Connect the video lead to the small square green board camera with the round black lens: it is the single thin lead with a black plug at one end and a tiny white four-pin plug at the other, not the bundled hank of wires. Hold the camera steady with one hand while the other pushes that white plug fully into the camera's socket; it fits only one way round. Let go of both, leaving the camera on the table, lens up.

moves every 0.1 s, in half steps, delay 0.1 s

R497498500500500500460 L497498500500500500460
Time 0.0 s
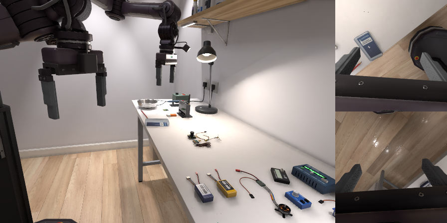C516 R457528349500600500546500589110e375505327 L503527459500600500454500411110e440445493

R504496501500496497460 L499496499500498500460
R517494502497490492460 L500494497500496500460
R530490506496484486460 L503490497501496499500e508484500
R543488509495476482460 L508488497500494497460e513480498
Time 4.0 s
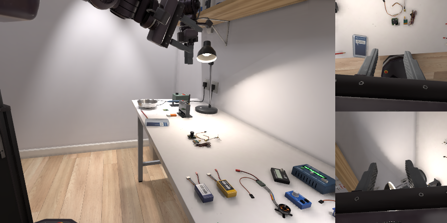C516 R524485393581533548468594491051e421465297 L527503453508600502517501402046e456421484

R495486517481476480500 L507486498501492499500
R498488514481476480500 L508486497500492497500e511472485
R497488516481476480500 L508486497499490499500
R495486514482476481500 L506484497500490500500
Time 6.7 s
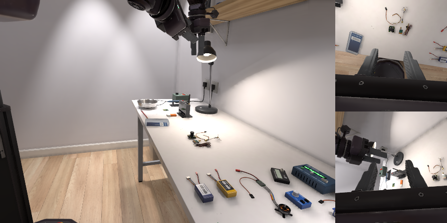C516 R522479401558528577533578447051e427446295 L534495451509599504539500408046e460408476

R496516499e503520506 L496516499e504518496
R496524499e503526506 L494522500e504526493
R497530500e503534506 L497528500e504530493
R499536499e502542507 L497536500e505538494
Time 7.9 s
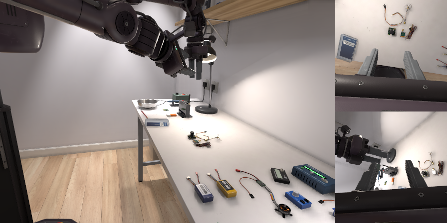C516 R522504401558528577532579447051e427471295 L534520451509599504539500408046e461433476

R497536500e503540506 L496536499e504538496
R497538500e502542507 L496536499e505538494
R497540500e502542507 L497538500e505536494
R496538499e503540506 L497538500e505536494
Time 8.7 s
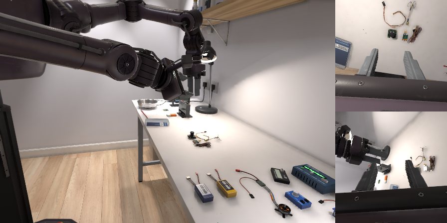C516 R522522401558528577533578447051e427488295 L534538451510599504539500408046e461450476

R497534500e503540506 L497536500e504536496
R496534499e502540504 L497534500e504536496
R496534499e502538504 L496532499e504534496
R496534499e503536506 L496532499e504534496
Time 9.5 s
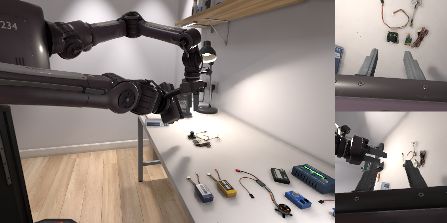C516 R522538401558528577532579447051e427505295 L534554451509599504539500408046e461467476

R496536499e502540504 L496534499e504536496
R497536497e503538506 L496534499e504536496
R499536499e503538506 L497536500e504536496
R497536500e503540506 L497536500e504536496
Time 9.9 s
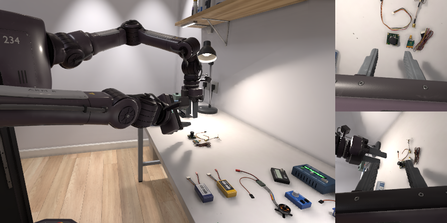C516 R522548401558528577533578447051e427513295 L534564451510599504539500408046e461475476

R497538500e502542504 L497536500e504536496
R497532500e502540504 L496532499e504536496
R496526499e503534503 L496526499e501534496
R497518497e503526503 L497518500e501526496
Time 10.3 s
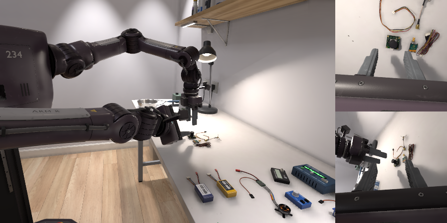C516 R522554401558528577533579447051e427521295 L534570451510599504539500408046e460484476

R499510499e502516504 L497510500
hold
hold
L497502500
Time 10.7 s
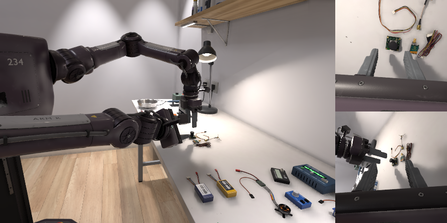C516 R522556401558528577533578447051e427523295 L534572451509599504539500408046e460486476

L500514500500504500500
L503530497499506499500
L504542498499506499500
L504548498501506499500
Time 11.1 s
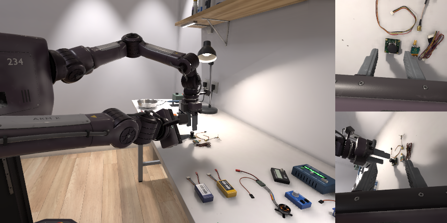C516 R522556401558528577532578447051e427523295 L535578451510599503536500407046e462487475

L503542497501504499500
L499530499
L497520500
R496498499 L497512500
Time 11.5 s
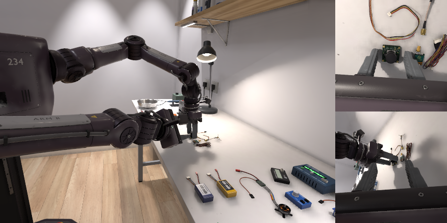C516 R522556401558528577532578447051e427523295 L536586451510599504534500406046e464489474

L497504500
hold
L497498500500500500477
hold
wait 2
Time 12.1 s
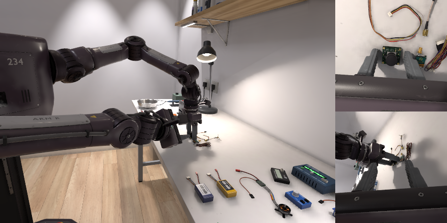C516 R522556401558528577533578447051e427523295 L536587451510599504534500406046e464489474

hold
hold
hold
hold
R497498497497496494500 L496482499
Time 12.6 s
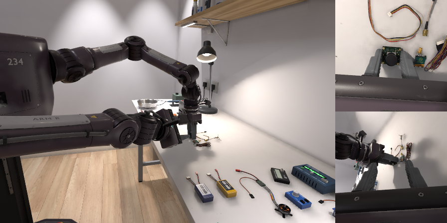C516 R522556401558528577533578447051e427523295 L536587451510599504534500406031e464489474

R494496495492490490500 L497466497499502499500
R492494490488484486500 L495454488494504500500
R492492490486480482500 L487450475489506501500
R491494492485478481500 L482456457480508501500
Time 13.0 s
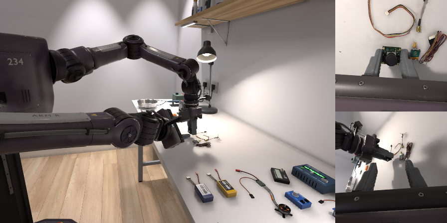C516 R521555399552529581546570446051e427520294 L535578448510599499531496405031e461488476

R490494491484478482500 L479466443475512501500
R491494489484478482500 L476470438470514503500
R491490486486478482500 L475470435469514502500
R489490482486478482500 L474470433469514502500
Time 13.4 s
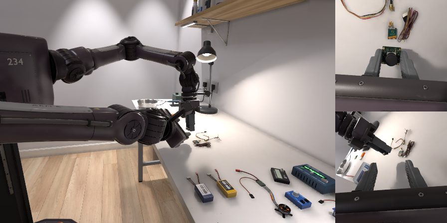C516 R519554397542532585564556447051e428514294 L530571435508597477522476406031e457491481

R489488479486476482500 L474468433469516502500
R490488475486476482500 L474468436469516502500
R489486474486476482500 L474468436469514502500
R489486474486478482500 L474468436469514502500
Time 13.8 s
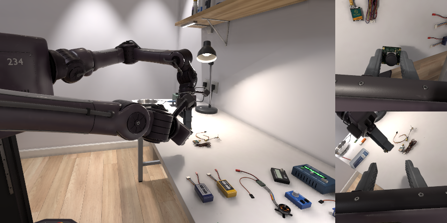C516 R518552392531537588580541455051e428508294 L525565420502589454512454412031e455496484

R487482472486478482500 L474466436469514502500
R486480468486476482500 L471466436469514502500
R487476464488474481500 L473466438469514502500
R488474462489476482500 L473468438469514502500
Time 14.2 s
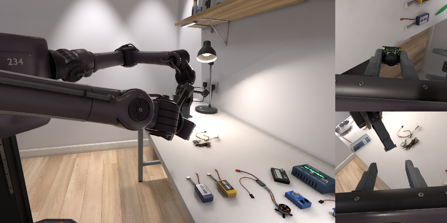C516 R515548385520542588591524467051e427501293 L520558406495576435504435424031e454499485

R487474464489476485500 L474468439470514500500
R488478468491480486500 L479472451475512501500
R490486478494486489500 L484478467480508501500
R494492489 L491488483
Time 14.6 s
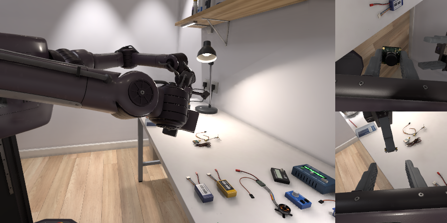C516 R513543379512547588597513480051e426496293 L516552395488562423498422438031e454501486

R497496497499498499500
hold
hold
R496498499 L496498499
hold
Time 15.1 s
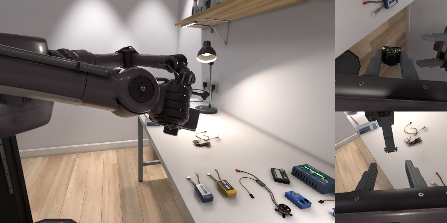C516 R513543378511547587597512481051e426495293 L515552395488561422498421439031e453501486

R497500506
R500508518
R502516531
R502520542
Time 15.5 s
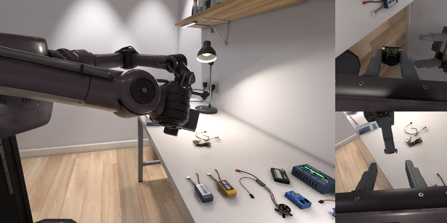C516 R514545382511547587597512481051e428497296 L515552395488561422498421438031e453501486

R501520544501500501500
R501518538
R501514528501500499500
R498512523
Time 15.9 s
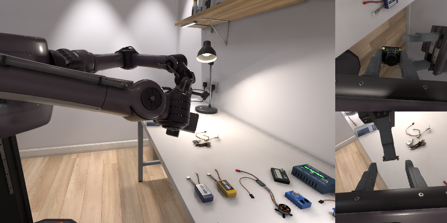C516 R515549391510547588597513482051e431500302 L515552395488561422498421438031e453501486

R498508517
R499506513
R498502509
hold
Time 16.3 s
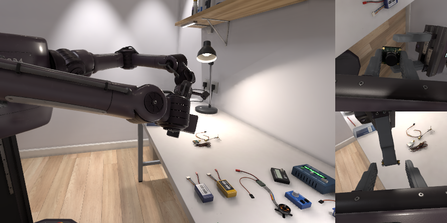C516 R515551394511547588597513481051e431502304 L515552395488561422498421438031e453501486

hold
R497498497500500500472
hold
hold
hold
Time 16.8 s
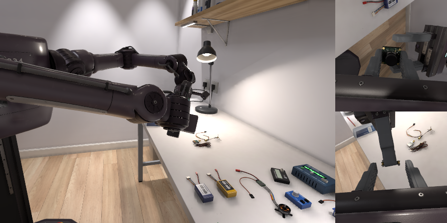C516 R515551394511547588597513481051e431502304 L515552395488561422498421438031e453501486

hold
hold
hold
hold
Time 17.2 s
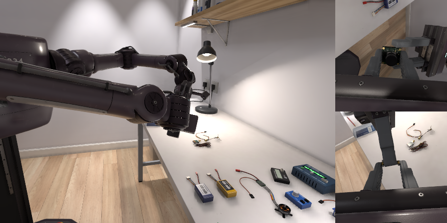C516 R515551394511547588597513481032e431502304 L515552395488561422498421439031e453501486

hold
hold
L497498500500500500515
hold
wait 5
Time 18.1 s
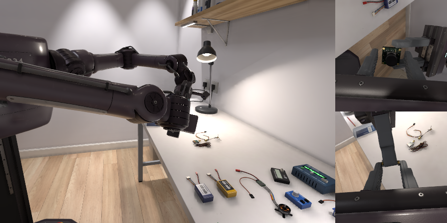C516 R515551394511547588597513481032e431502304 L516552395488561422498421439046e454501486

hold
L498488511
L500480524
L503472535501500499500
L508472548506502497471
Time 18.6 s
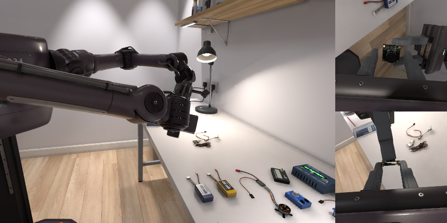C516 R515551394511547588597513481032e431502304 L516549399488561422498421438046e453502487

L518490554512508492500
L527510560519512488500
L533522562523514486500
L537528563528514484500
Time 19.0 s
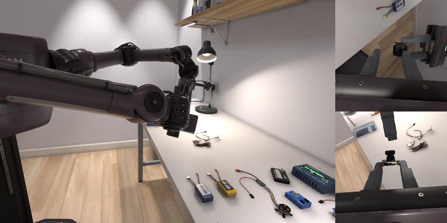C516 R515551394511547588597513481032e431502304 L523549413488572431487430430018e456492483

R496498502503506506500 L539532565530514484500
R497498503508512510500 L539530565530516481500
R497500503513516515500 L539530565530516481500
R497500506517520520500 L539530565529514483500
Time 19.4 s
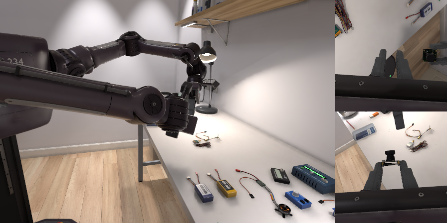C516 R516551394514544589595519476032e431504302 L531556425490585448472447420017e461482473

R499500504517524523500 L539530565529514483500
R499500504517524523500 L539528565529516483500
R499500504517524523500 L540526566529516483500
R500500506518524522500 L541526564530514481500
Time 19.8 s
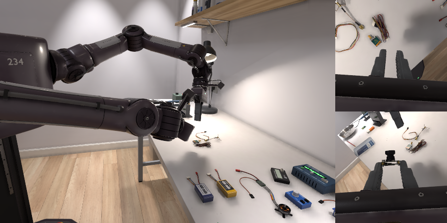C516 R516552396523535591585539464032e429510297 L541563440497595468456470415017e466478465

R499500504518524522500 L541528564530514481500
R499502504517522523500 L539528562526514483500
R500502503517522523500 L531534549521510486500
R499502504518524522500 L520540534515508489500
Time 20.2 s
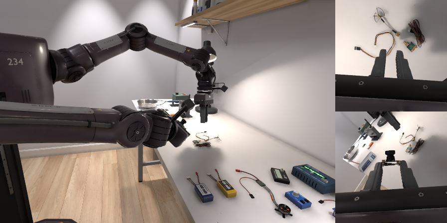C516 R517553397533528590569558456032e427517293 L550570454507599487445493417017e469479461

R500500503518524522500 L507538517508504494500
R500500503517522523500 L499530504
R500502503517524523500 L499516499
R500502503518524522500
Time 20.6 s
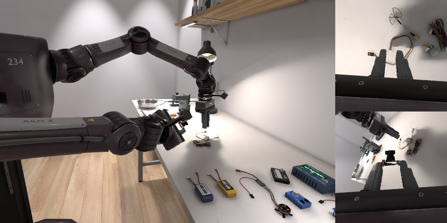C516 R517553398545523586549575455032e425524291 L552578457510599492442499418017e471482461

R500502503518524522500e493526502
R499502501515522522500 L496496499
R499502501514518518500
R499502501511514512500
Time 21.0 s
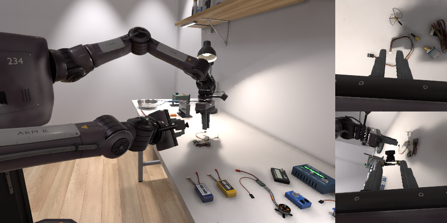C516 R518554398556521580527587458032e423529291 L553578457510599492443499418017e471482461

hold
R497498500501502501500
hold
hold
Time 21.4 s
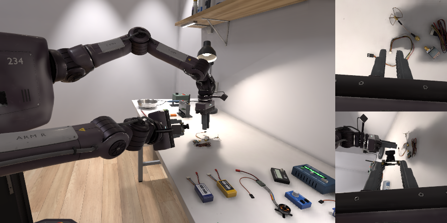C516 R518555399559520578521589461032e423531291 L553578457510599492443499418017e471482461

L497506500501492499500
L499516499501484499500
L500524500500482500500
L500526500500484500500
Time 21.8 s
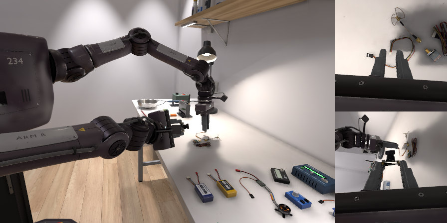C516 R518555399559520578522589460032e423531291 L553581457511599494449500414017e472484461

L497522500
L497512500
L496504499500498500500
hold
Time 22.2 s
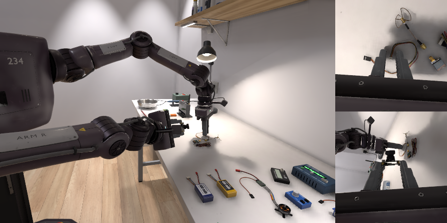C516 R518555399559520578522589460032e423531291 L553585457511599494454500411017e473486461

hold
hold
L497498500
L497500500
L497502500
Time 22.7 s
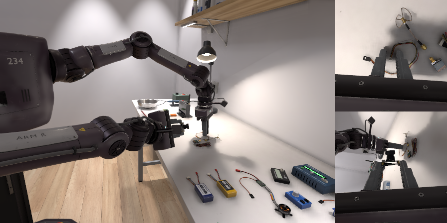C516 R518555399559520578522589460032e423531291 L553586457511599494455500411017e473486461

L496504499
L496504499
L496502499
L497500500
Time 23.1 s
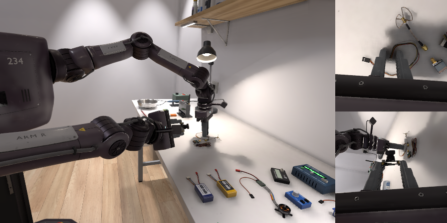C516 R518555399559520578522589460032e423531291 L553587457511599494455500411017e473487461

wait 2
L497498500
L497496500
L499494499
L499496499
L499498499
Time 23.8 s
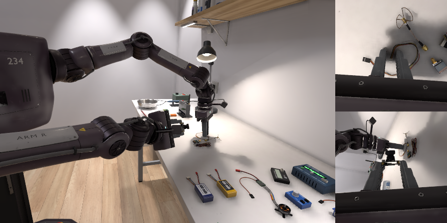C516 R518555399559520578522589460032e423531291 L553587457511599494455500411017e473487461

R497498497 L499502499
hold
hold
hold
L497500500500500500489
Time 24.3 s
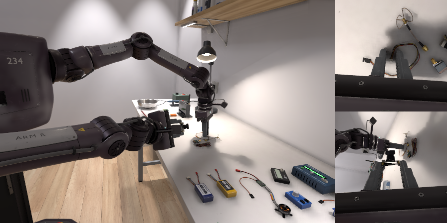C516 R518555399559520578522589460032e423531291 L553587457511599494455500411017e473487461

hold
hold
hold
L497500500
hold
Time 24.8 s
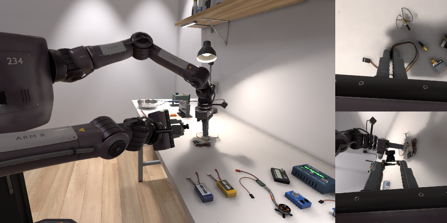C516 R518555398559520578522589460032e423531291 L553587457510599494455500411005e473487461

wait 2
L499494499
L499484499
L495464493499500499500
L491446486497498497500
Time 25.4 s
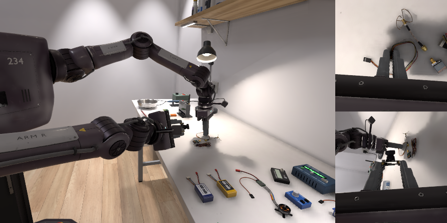C516 R518555399559520578522589460032e423531291 L554583457511599494455499411005e472485461

L489432479494496497500
L489422474493496499500
L488420468491494498500
L487424464490494496500
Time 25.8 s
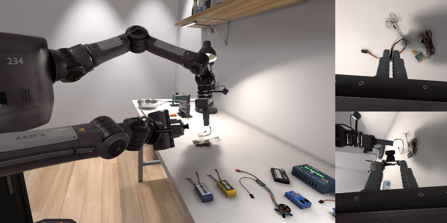C516 R518555398559520578522589461032e423531291 L552567451514598489458496409005e467479465

L483438453490492496500
L480452439487490496500
L476466425484490494500
L475472418483490492500
